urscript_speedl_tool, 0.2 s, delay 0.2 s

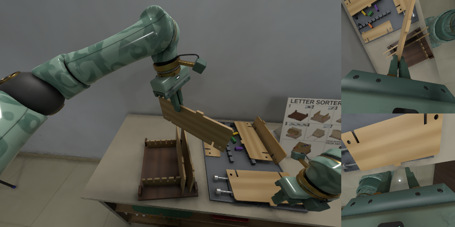R 372 468 122, 0 100 0, 100 0 -5, 38. L 27 228 316, 25 97 3, -63 19 -75, 5. Base. Head 0 39. Camera 1340, 0 63 78, 100 0 0

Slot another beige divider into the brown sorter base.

speedl(in_tool([0.000, 0.000, 0.000, 0.00, 0.00, 0.00]), a=5) # right
rq_move(166) # right
speedl(in_tool([-0.081, 0.068, -0.010, -0.05, 0.31, 1.19]), a=5) # left
rq_move(255) # left
set_base([0.000, 0.000, 0.00])
set_head([0.00, 0.00])
